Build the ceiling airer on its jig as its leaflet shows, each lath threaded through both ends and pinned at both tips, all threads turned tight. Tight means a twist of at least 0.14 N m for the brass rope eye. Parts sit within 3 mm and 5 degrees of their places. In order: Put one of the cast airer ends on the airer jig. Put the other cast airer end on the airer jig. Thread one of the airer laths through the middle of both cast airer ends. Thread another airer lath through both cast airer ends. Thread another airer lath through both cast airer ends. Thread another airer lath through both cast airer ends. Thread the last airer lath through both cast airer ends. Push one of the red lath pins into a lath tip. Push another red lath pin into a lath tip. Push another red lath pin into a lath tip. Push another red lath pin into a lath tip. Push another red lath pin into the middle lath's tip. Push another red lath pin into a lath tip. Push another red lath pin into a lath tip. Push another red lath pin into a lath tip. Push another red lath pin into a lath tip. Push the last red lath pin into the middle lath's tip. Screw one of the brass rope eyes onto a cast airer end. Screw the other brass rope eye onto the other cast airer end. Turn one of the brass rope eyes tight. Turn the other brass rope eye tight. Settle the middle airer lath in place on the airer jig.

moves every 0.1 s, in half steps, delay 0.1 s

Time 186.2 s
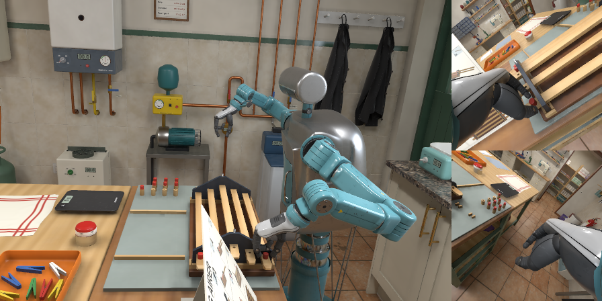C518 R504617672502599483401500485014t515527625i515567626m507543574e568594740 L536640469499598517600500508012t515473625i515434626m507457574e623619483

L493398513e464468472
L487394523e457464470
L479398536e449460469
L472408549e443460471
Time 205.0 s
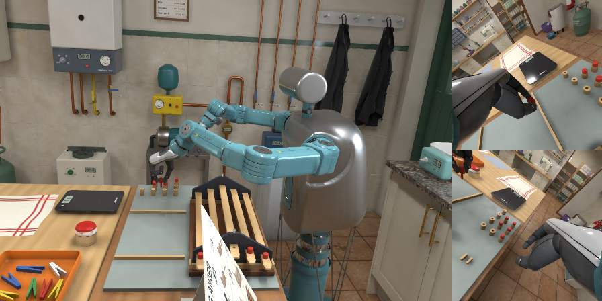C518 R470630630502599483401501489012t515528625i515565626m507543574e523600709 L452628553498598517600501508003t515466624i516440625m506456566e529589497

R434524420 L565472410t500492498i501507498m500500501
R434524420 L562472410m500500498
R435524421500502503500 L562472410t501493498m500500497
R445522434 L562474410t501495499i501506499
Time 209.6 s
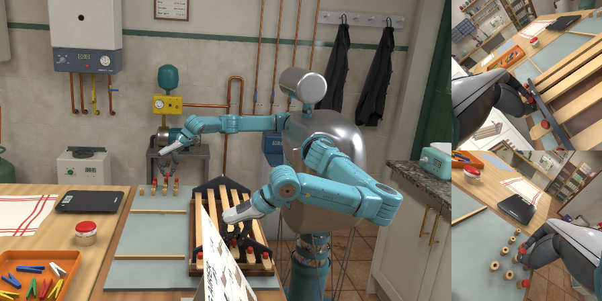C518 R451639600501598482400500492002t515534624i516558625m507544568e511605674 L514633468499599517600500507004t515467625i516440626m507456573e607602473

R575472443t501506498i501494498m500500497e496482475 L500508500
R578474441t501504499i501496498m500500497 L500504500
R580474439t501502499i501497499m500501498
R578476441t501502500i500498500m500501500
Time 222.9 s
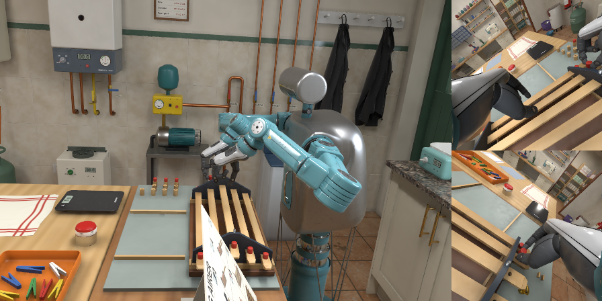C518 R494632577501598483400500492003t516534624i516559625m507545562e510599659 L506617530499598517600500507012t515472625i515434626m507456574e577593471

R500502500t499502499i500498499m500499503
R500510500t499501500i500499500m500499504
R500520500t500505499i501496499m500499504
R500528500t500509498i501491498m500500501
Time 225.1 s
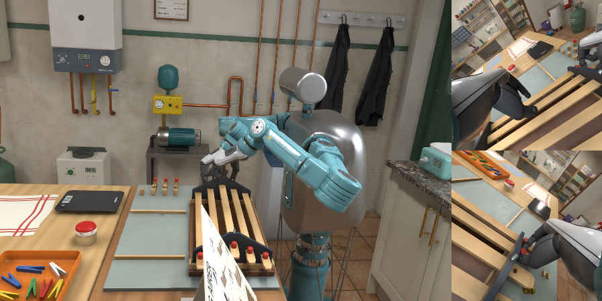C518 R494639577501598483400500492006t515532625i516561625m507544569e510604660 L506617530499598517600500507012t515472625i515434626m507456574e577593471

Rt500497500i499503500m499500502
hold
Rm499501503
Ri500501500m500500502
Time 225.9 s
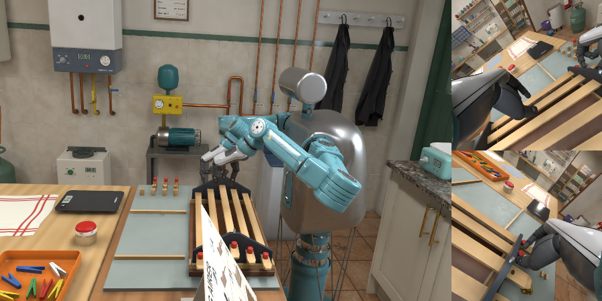C518 R494635577501598482400500492012t515528625i515566625m506544573e510602660 L506617530499598517600500507012t515472625i515434626m507456574e577593471

R467446543
R449476564500504500500
R437502578500506500500
R434514585500506500500
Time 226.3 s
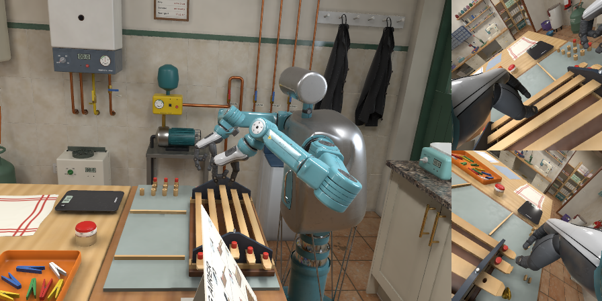C518 R486626588501598482400500495012t515528625i515566625m506544574e510597667 L506617530499598517600500507012t515472625i515434626m507456574e577593471

R433518587500506500500
R431520588500506500500
R431522588500506500500e517510568
R431520588501506502500
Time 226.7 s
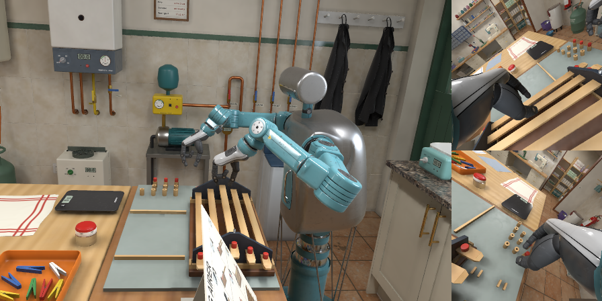C518 R471630606500598482400500499012t515528625i515566625m506544574e512601683 L506617530499598517600500507012t515472625i515434626m507456574e577593471

R433520587501506502500
R433520587500506500500
R433520587500506500500
R433518587500506500500
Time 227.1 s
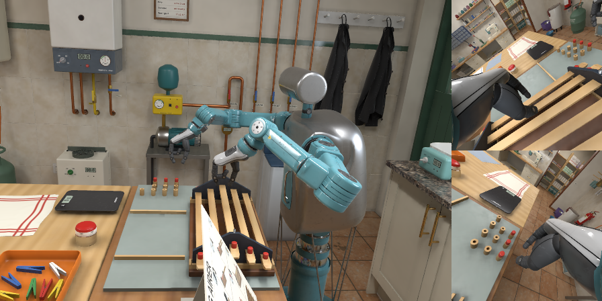C518 R457635624500598483400500503012t515528625i515566625m506544574e515603694 L506617530499598517600500507012t515472625i515434626m507456574e577593471

R438518580500506500500
R448516567500506500500e510500520
R462512549
R477506530501502502500
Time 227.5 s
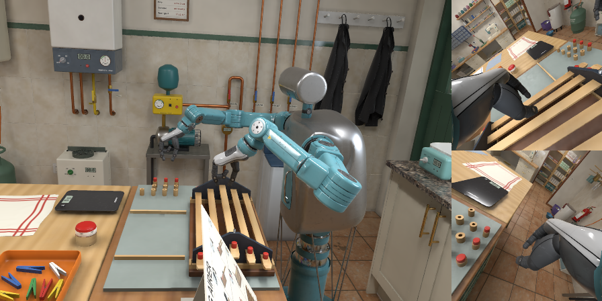C518 R445638640500598482400501507012t515528625i515566625m506544574e518604700 L505617530499598517600500507012t515472625i515434626m507456574e577593471

R488502514
hold
R498500501
R500500500
hold
B499500501
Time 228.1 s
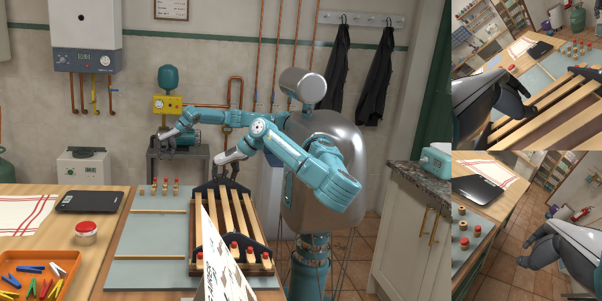C518 R442639643499599483400500507012t515528625i515566625m506544574e519604701 L506617530499598517600500507012t515472625i515434626m507456574e577593471

B490503511
B476506528
B464509543
B459510549
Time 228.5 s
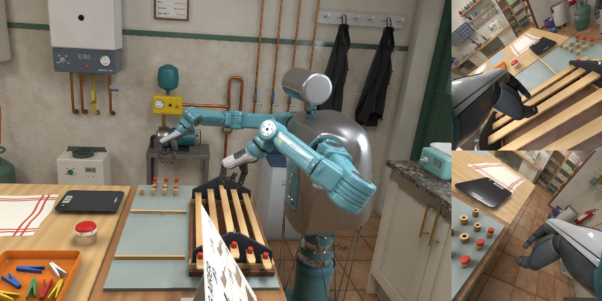C518 R447639632500599483400500502012t515528625i515566625m506544574e520604696 L516617523498599517599500513012t515472625i515434626m507456574e586593468

B464508543
B478505526
hold
hold
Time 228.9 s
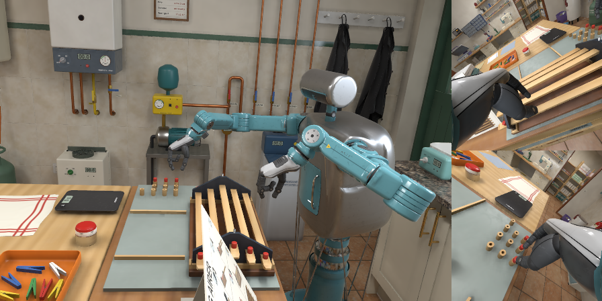C518 R459638612501599483400500491012t515528625i515566625m506544574e524604682 L540617510495598517597501523012t515473625i515434626m507456574e619593464

hold
hold
hold
hold
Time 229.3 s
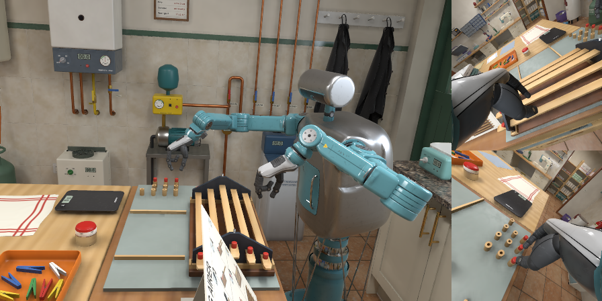C518 R458639613501599483400500492012t515528625i515566625m506544574e524604682 L538617511496598517597500523012t515472625i515434626m507456574e618593464

hold
hold
R501520502
R502540503
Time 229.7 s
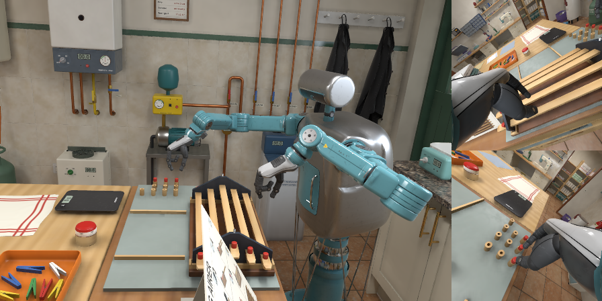C518 R458639612501599483400500492012t515528625i515566625m506544574e524604682 L538617511496598517597500523012t515472625i515434626m507456574e618593464

R502550503
R502548503500502500500
R501538502
R500524500
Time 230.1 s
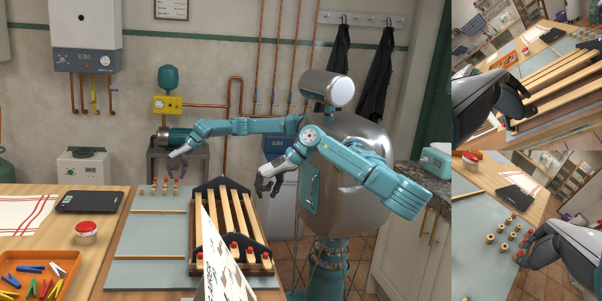C518 R458649613501599483400500492012t515528625i515566625m506544574e525609683 L538617511496598517597500523012t515472625i515434626m507456574e618593464

R500512500
hold
hold
Rt500503500i500497500
Rt501504499i501496499
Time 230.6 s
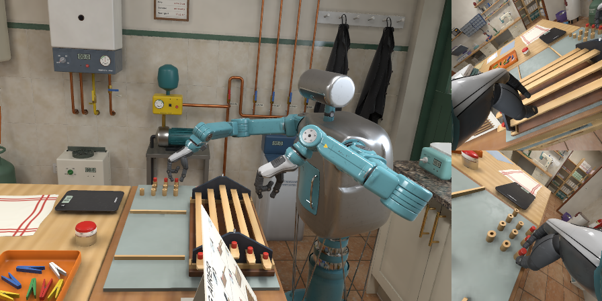C518 R458651613501599483400500493012t515528625i515566625m506544574e525610683 L538617511496598517597500523012t515472625i515434626m507456574e618593464

Rt501516495i502484495m500500498
Rt500503500i500497500m500500501
Rt501511497i502490497m500500499
Rt503523490i504477490m500500497
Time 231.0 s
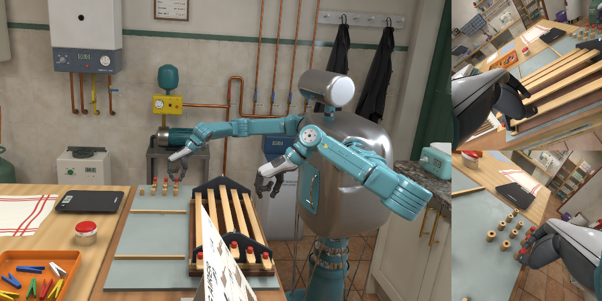C518 R458651613501599483400500493004t515534624i516560625m506544574e525610683 L538617511496598517597500523012t515472625i515434626m507456574e618593464

R500496500t504530486i506471485
R500478500t503525489i503475488m500500497
R503456498t504522491i501476489m500500497
R517442492t505520492i503479491m500500497
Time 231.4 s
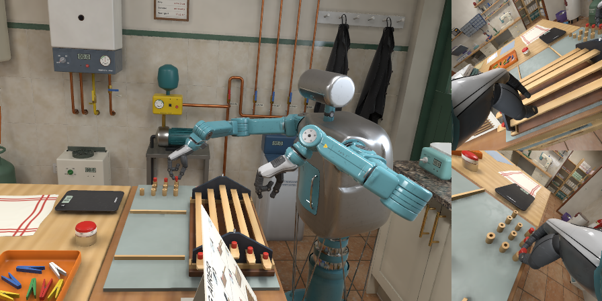C518 R458648613501599483400500493000t513537623i516559624m506544570e525610683 L538617511496598517597500523012t515472625i515434626m507456574e618593464

R537438482t505516494i502483493m500500497e498468504
R564450469t505513496i501486495m500500497e498474504
R587466456t504511496i502488496m500500497e497484500
R598476450t503509497i502490497m500500497
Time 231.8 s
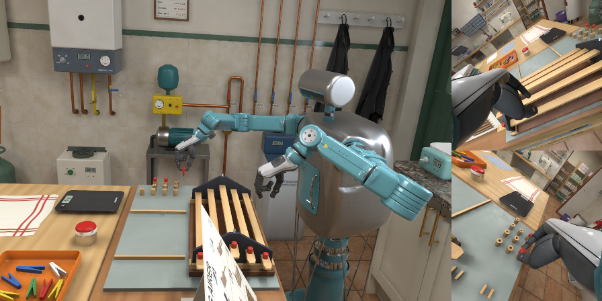C518 R468637608501599483400500493001t516535623i516559624m506544566e525604683 L538617511496598517597500523012t515472625i515434626m507456574e618593464

R601476448t501508497i501492497
R602476450t500507498m500501498
R602476450t500508498i501491497
R601476448t501512496i502488496e486482453
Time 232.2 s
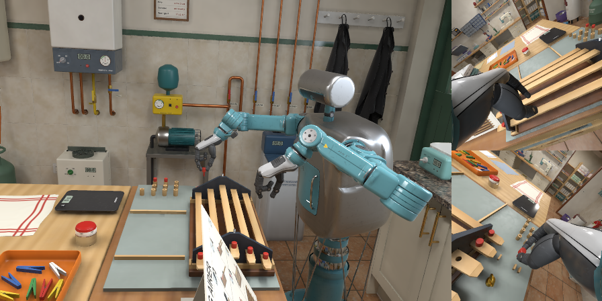C518 R490632598501599483400499493003t516535623i516559624m506545563e523603680 L538617511496598517597500523012t515472625i515434626m507456574e618593464

R603476447t501515495i502486495e486478445
R604476448t501515495e487464437
R600478449e492440436
R592490452t501514495e498422441
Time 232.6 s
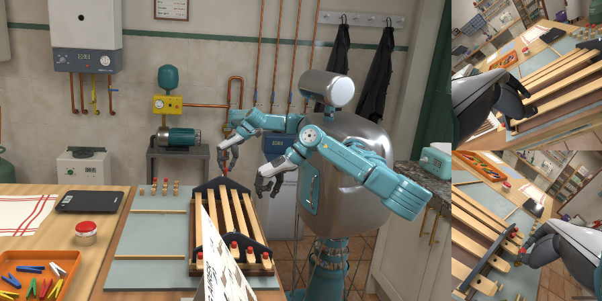C518 R511627587501598483400499493002t516535623i516559624m507545563e520598669 L538617511496599517597500523012t515472625i515434626m507456574e618593464

R584508459t501513496i502487496e503424448
R559534472t501512496e504456459
R531550484i502488496e501494474
R511544494t501510497i502489496
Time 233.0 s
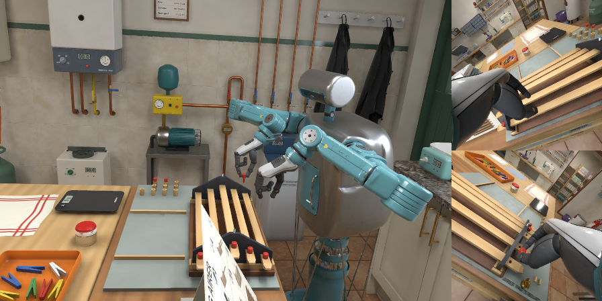C518 R526630580501599483400500493002t516535623i516559625m507545563e521584657 L538617511496598517597500523012t515472625i515434626m507456574e618593464

R504530499t500508498i501491497
Rt500507498i501493497
R500504500t500507498i501494498
Rt500506498
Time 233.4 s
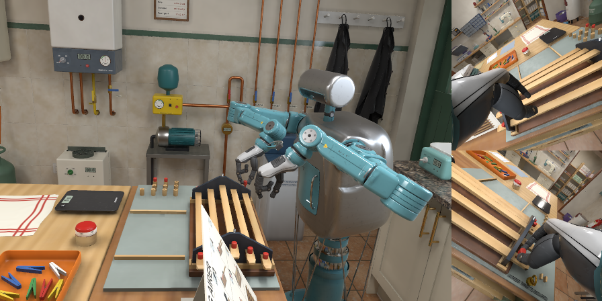C518 R527636580501599483400500493003t516534624i516559624m507545563e520586656 L538617511496598517597500523012t515472625i515434626m507456574e618593464

Rt500508498i501493498
Ri501492497
Rt500509497i501491497
hold
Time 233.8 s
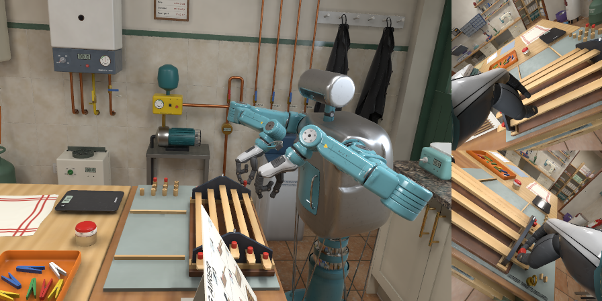C518 R527636580501599483400500493003t516535624i516559624m507545563e520587656 L538617511496598517597500523012t515472625i515434626m507456574e618593464

hold
R498510501
R498520501t501510497i502490497
R498526501
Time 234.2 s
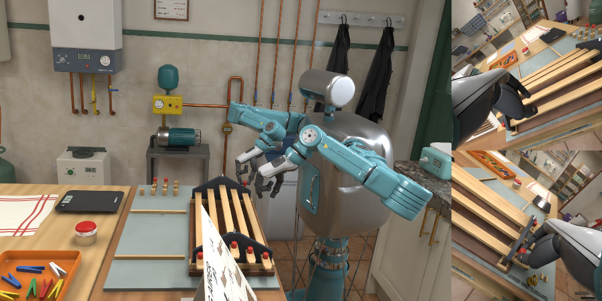C518 R527637580501599483400500493003t515535624i516559624m507545563e520587656 L538617511496598517597500523012t515472625i515434626m507456574e618593464

R500528500i502489497
R500524500i501490497
R500516500t501509497
R500508500t501508498i501492497
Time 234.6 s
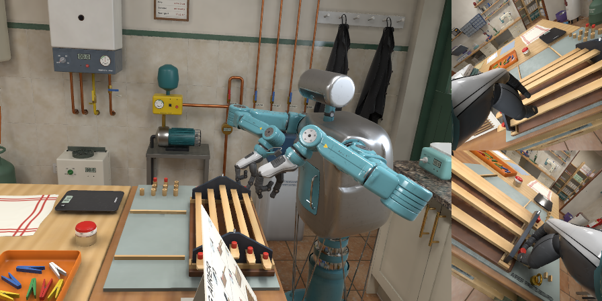C518 R527642580501599483400500493002t515535624i516559625m507545563e520590656 L538617511496598517597500523012t515472625i515434626m507456574e618593464

Rt501506499i501493498
Ri501494498
Rt501506499i501495499
Rt500504499i500496499m500500501
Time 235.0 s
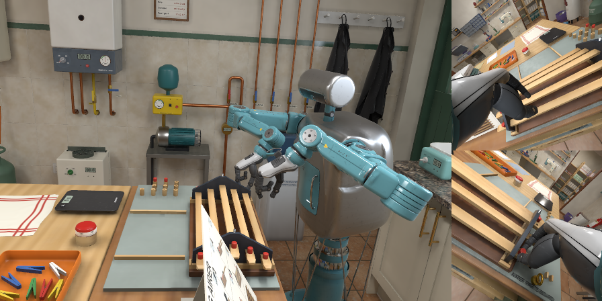C518 R527643580501599483400500492003t516534624i516560625m507545563e520591656 L538617511496598517597500523012t515472625i515434626m507456574e618593464

Rt500503499i500498499m500500502
Rt500502499i500498499m500499503
Rt500501500i500499500m500499504
Rt500502499i500497499m500499504
Rt500501500i500498500m500500501
Rt500501500i500500499m500500498
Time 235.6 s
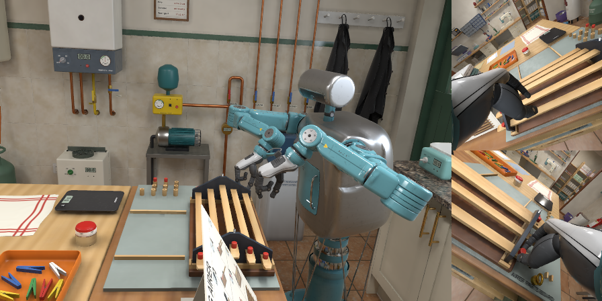C518 R527643580501599483400500493004t515534624i516560625m507544567e520591656 L538617511496598517597500523012t515472625i515434626m507456574e618593464

Rt500499500i500501500m500500498
Rt500499500i500502500m500500498
Rt500497500i500503500m500501499
Rt500497500i500503500
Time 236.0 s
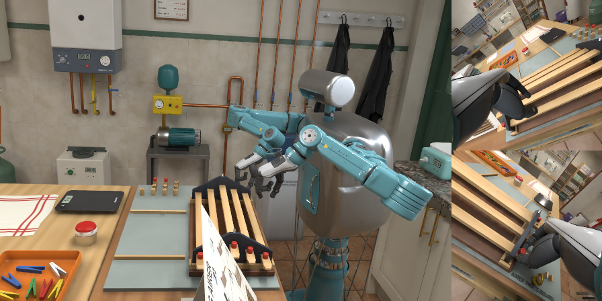C518 R527643580501599483400500493005t515533624i516561625m507544566e520591656 L538617511496598517597500523012t515472625i515434626m507456574e618593464

Rt500496500m500500502
Ri500502500m500501504
R500488500m500500504
R500468500m500500504
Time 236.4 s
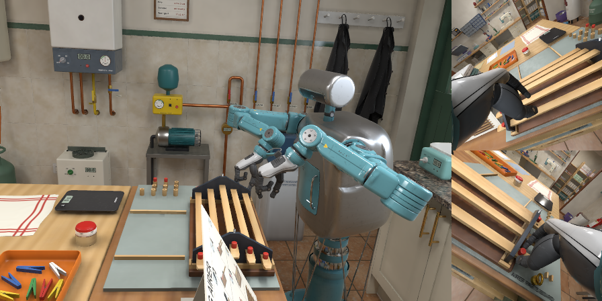C518 R527643580501599483400500493011t515529624i516564625m507544567e520591656 L538617511496598517597500523012t515472625i515434626m507456574e618593464

R488446504
R471434512
R447444523m499500502e505470549
R420470533e506488564
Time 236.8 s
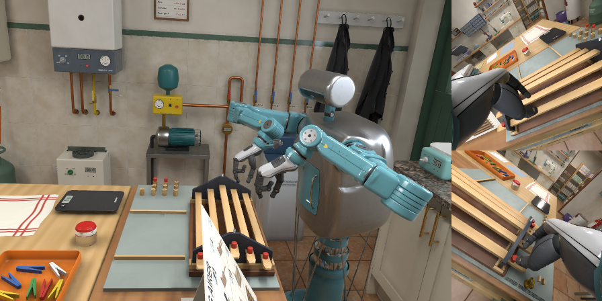C518 R524633581501599483400500493012t515528624i516565625m507544570e520586659 L538617511496598517597500523012t515472625i515434626m507456574e618593464

R400494541m500500502e506506571
R394506543498500501500m500500502e508514567
R396510544
R394512546m500500502
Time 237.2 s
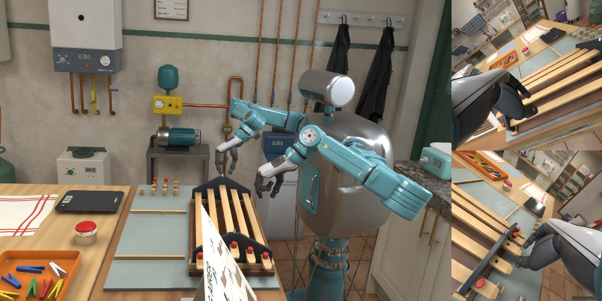C518 R505630588502598483400500492012t515528624i516565625m506544573e522586672 L538617511496598517597500523012t515472625i515434626m507456574e618593464

R393512544
R393512544
R394510543
R394510543e502508509
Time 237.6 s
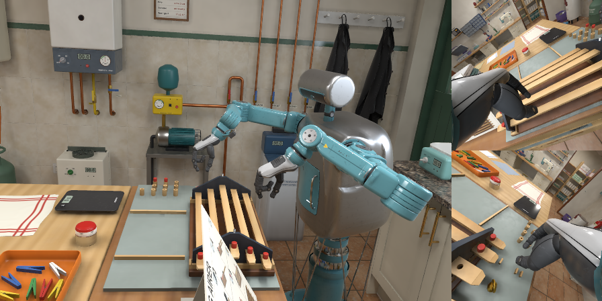C518 R482632598502598483400500492012t515528624i516565625m506544574e523590680 L538617511496598517597500523012t515472625i515434626m507456574e618593464

R394510543e499506498
R393508544e496508488
R403512538e493512480
R419514532e492512476
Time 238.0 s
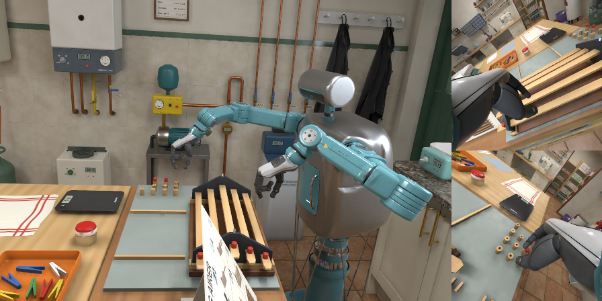C518 R460634607502598483400500492012t515528624i516565625m506544574e523592680 L538617511496598517597500523012t515472625i515434626m507456574e618593464

R443518521
R472518509
R493514500
R499508498
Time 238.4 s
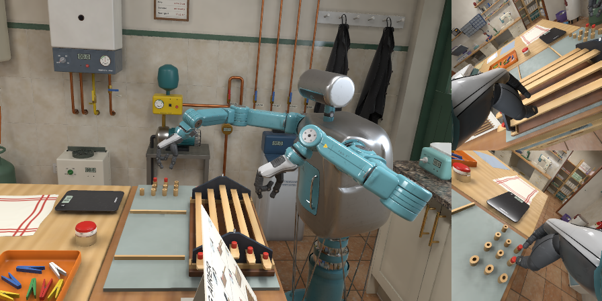C518 R447638612501598482400500492012t515528624i516565625m506544574e522595676 L538617511496598517597500523012t515472625i515434626m507456574e618593464

hold
hold
hold
hold
R502520499500498500500
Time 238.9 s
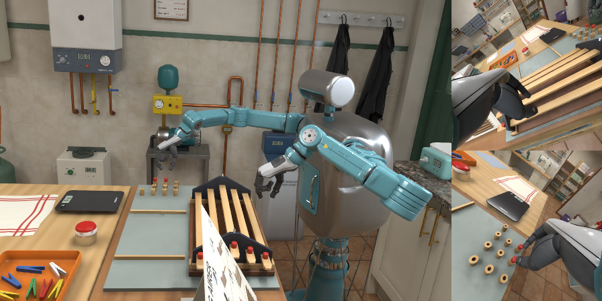C518 R447639612501598482400500492012t515528624i516565625m506544574e522595676 L538617511496598517597500523012t515472625i515434626m507456574e618593464

R503540500
R501550502
R500546500
R500536500
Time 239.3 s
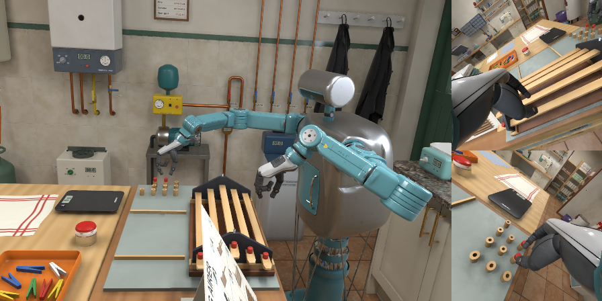C518 R447645612501598482400500492012t515528624i516565625m506544574e522599676 L538617511496598517597500523012t515472625i515434626m507456574e618593464

R500526500
R500512500
hold
hold
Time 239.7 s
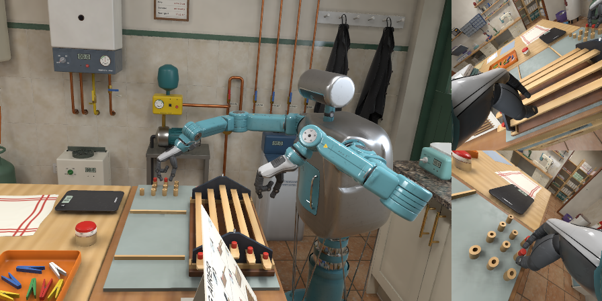C518 R447651612501598482400500492012t515528624i516565625m506544574e522601676 L538617511496598517597500523012t515472625i515434626m507456574e618593464

Rt500503500
Rt500505500i499497500
hold
hold
Ri500501500
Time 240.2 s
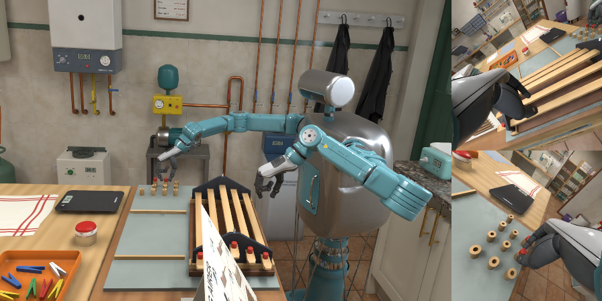C518 R447651612501598482400500492007t515532624i515564625m506544574e522601676 L538617511496598517597500523012t515472625i515434626m507456574e618593464

Rt500507498i501494498m500500499
Rt499500500i500499500m500499500
Rt500504499i500497500
Rt502513496i502488497m500500498
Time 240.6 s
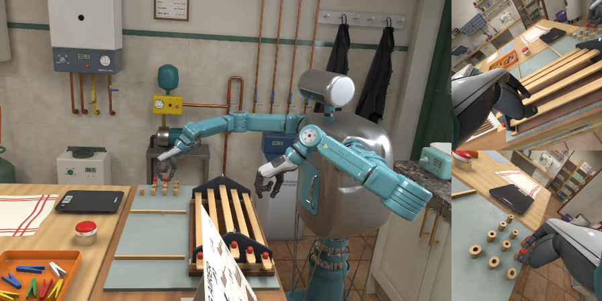C518 R447651612501598482400500492004t515534624i515562625m506543574e522601676 L538617511496598517597500523012t515472625i515434626m507456574e618593464

Rt503523491i504479492m500500497
R500498500t502520492i503481492m500500497
R500480500t502517494i502484494m500500497
R502458499t502514495i502486495m500500497
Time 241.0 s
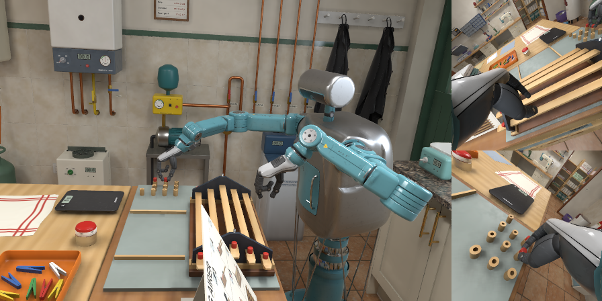C518 R447650612501598482400500492000t515537623i516560625m506543571e522601676 L538617511496598517597500523012t515472625i515434626m507456574e618593464

R515440493t502512496i502488496m500500497e501464504
R533436485t502510497i502490497m500500497
R561450471t501509497i501492497m500500497
R584470459t501507498i501493498m500500497
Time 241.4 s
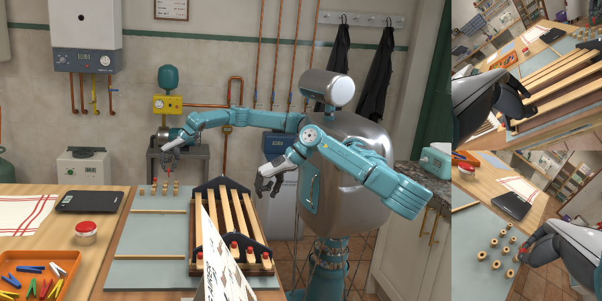C518 R452638610501598482400499492001t515536624i516561625m507544568e522595677 L538617511496598517597500523012t515473625i515434626m507456574e618593464

R596476452t501506498i501494498m500500497
R599476452i501493498m500500497e501478502
R601476451m500501498e498476491
R602480452t501508498i501492498e497478482
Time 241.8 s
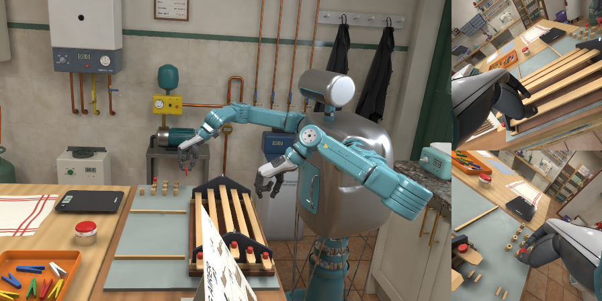C518 R472633600500598482400499492002t515536624i516561625m507544564e523592680 L538617511496598517597500523012t515472625i515434626m507456574e618593464

R601480451500500497500i501491497m500501499e495478474
R601478451t501509497
R602478450t501508498
R601478451i501493498
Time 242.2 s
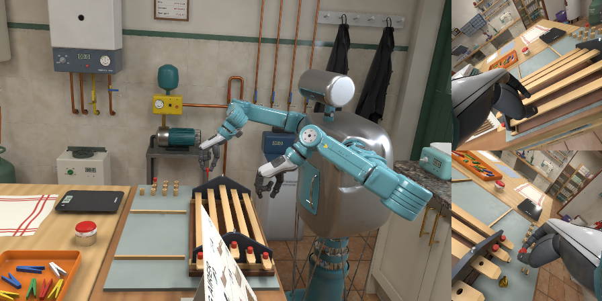C518 R494629590501598482400499492002t515536624i516561625m507545563e522587675 L538617511496598517597500523012t515472625i515434626m507456574e618593464

R595480453t501507498
R586488457i501494498e498476444
R564508469t501506498i501495498
R538528481t501505499m500500501
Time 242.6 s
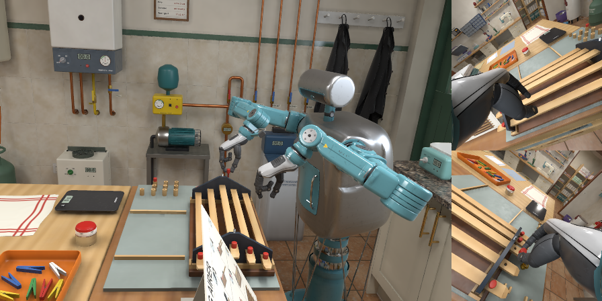C518 R513625581501598482400499492002t515536624i516561625m507545563e521583664 L538617511496598517597500523012t515472625i515434626m507456574e618593464

R517534492
R504526499t501509498i501491498
R500512500t501511496i501490497
hold
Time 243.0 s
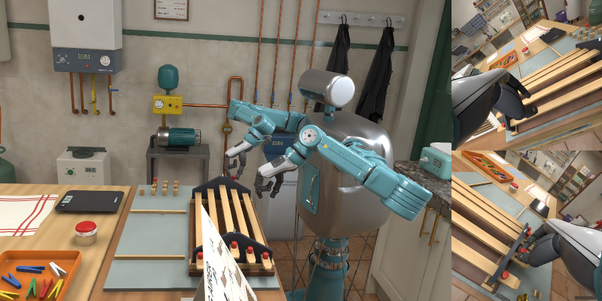C518 R516631579501598483400500492002t516536624i516561625m507545563e521585661 L538617511496598517597500523012t515472625i515434626m507456574e618593464

Rt501508497i501492498m500500499
Rt501506498i501493498
hold
Ri501494498
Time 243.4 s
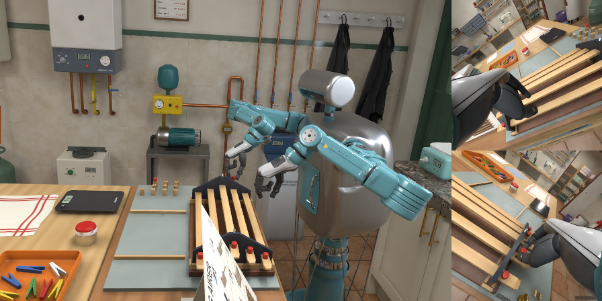C518 R516631579502598482400500492002t516536624i516561625m507545563e521585661 L538617511496598517597500523012t515472625i515434626m507456574e618593464

Rt500506499
Rm500500501
Rt500507498i501493498
R500506500
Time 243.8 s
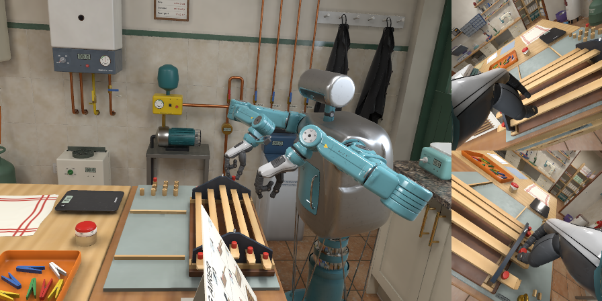C518 R516631579502598482400500492002t516536624i516561625m507545563e521585661 L538617511496598517597500523012t515472625i515434626m507456574e618593464

R499516498t500505498i500495499
R499526498t500504499i500496499m500500501
R500528500m500500502
R500526500
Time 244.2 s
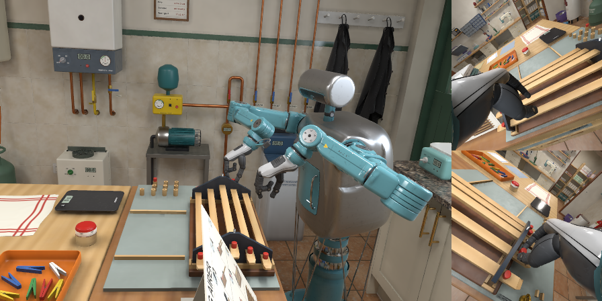C518 R516635579502598483400500492003t515536624i515562625m507545564e520587660 L538617511496598517597500523012t515472625i515434626m507456574e618593464

R500520500t500504499m500500502
R500512500t500503499i500497499m500500502
R500506500m500499502
Rt500502499m499499502
